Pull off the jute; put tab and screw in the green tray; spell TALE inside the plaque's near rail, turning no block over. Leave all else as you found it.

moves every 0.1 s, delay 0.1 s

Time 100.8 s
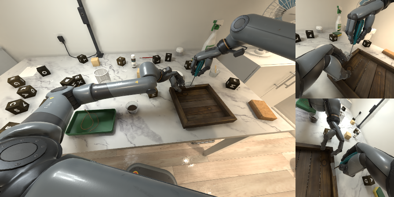C550 R566580365501600499422501562003t523535622i525562625m506547619r486543556e615528267 L546597353566569470457502410034t517478624i526428625m506428624r485428621e419578316 E513550

R500505500500543500500e502480482
R500505500500542500500
R500505500500543499500
R500505501500546499500
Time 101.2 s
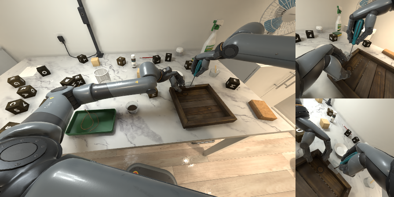C550 R566580364500600499474501597003t523535622i525562625m506547619r486543556e615521262 L546597353566568470457502410034t517478624i526428625m506428624r485428621e419578316 E513550

R500505502500548499500t499516495i499485495
R500504502500552499500e481490523
R499504502500555498500e472488531
R500504503500555498500e466490535
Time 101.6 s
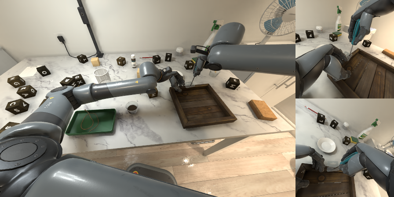C550 R565580364499600499546502589003t523536622i525562626m506547619r486543556e607517271 L546597353566569470457502410034t517478624i526428625m506428624r485427621e419578316 E513550

R501504503500555498500e462494536
R501503503499555498500t500516494m500497499e457495535
R501503502499551498500
R501503502499541498500
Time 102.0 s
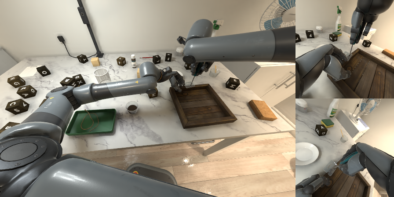C550 R564580364498600500596502528002t524536622i525562626m506547619r486543556e591515285 L547597353567568470457502410034t517478624i526428625m506428624r485428621e419578316 E513550

R502502501499529498500e477503516
R502502501499515498500
hold
Lr499492503
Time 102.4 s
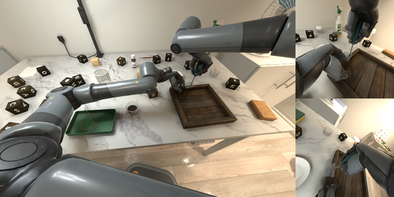C550 R564580364499600500600501493002t524536622i525562625m506547619r486543556e585516289 L547597353567568470457502410034t517478624i526428625m506428624r485428621e419578315 E513550

hold
R502504501500498499500
R502507502500491499500
R502508502499480499500
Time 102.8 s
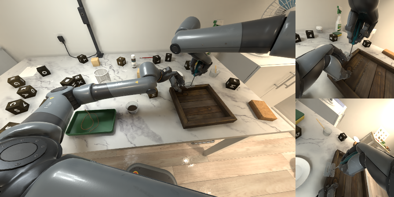C550 R564581364500600500600500496002t524535622i525562625m506546619r486543556e586516288 L547597353567568470457502410034t517478624i526428625m506428624r485428622e419578316 E513550

R503509501499465500500
R503509500499454500500 Lr499493501
R503509499498449500500
R503509500498447500500
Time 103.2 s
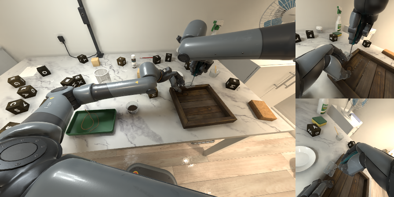C550 R564581364500600501587499549001t526536622i525562625m506545619r486543556e599516279 L546597354567568470457503410034t517478624i526428625m506428624r485427622e419578316 E513550

R504509500498447501500
R504509500498447501500
R504509500499448500500
R504509501499448500500
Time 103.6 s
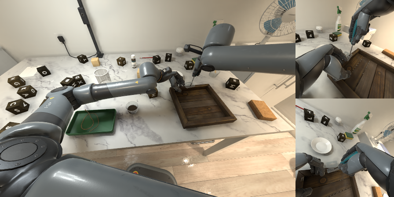C550 R565580364500600500528500596001t526536622i525562626m506545619r486543556e613520266 L546597354567569470457503410034t517478624i526428625m506428624r485427621e419578316 E513550

R505509502499448501500
R506509503499447501500
R505509503499448500500
R504509504499447500500
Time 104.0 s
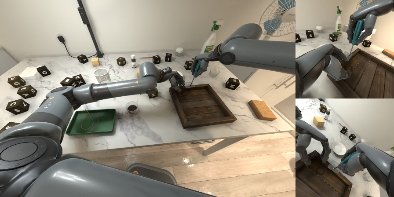C550 R566580364501600500453500588001t526536622i525562626m506545618r486543556e616525264 L546597354567569470457503410034t517478624i526428625m506428624r485427621e419578316 E513550

R503508504499447500500
R502508504499447501500
R501508504498447501500 Lr499494501
R500508504499447500500
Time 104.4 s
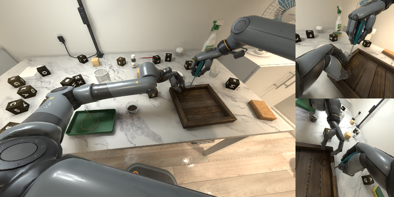C550 R566580364501600500408501539001t526536622i525562626m506545618r486543556e613532273 L546597354566569470457502410034t517478624i526428625m506428624r485427621e419578316 E513550

R500508504499452500500t496515494i499484494
R500508503499461500500
R500508503499474500500
R501508502499488500500
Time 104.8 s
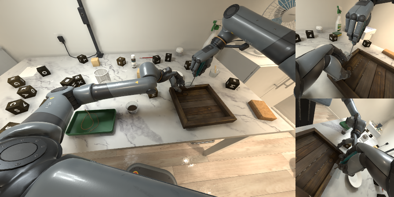C550 R566581365500600500405500467001t525536622i525562625m506545618r486543556e596539291 L547597353567568470457502410034t517478624i526428625m506428624r485427620e419578316 E513550

R501508502
hold
Lr500494502
R501502503500503500500
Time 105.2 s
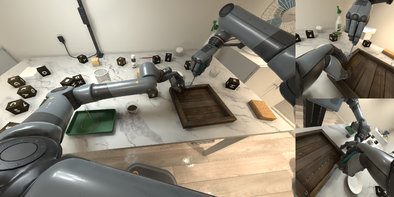C550 R566581365500600500407500462001t525536622i525561625m506545618r486543556e595539292 L546597354567569470457502410034t517478624i526428625m506428624r485427620e419578316 E513550

R501503504500510500500
R502504504500522499500
R503504502500539499500e536494469
R502504501501550500500e542489457 Lr499494503
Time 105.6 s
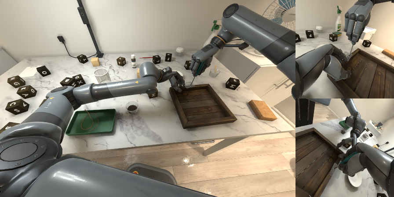C550 R566580365502600499400502496002t524535622i525562625m506546619r486543556e604538284 L547597353567568470457502410034t517478624i526428625m506428624r485428621e419578315 E513550

R502505499501553500500e537486454
R501505499501552500500e527483459
R500505500501548501500e517480466
R500505500501545501500e509479474
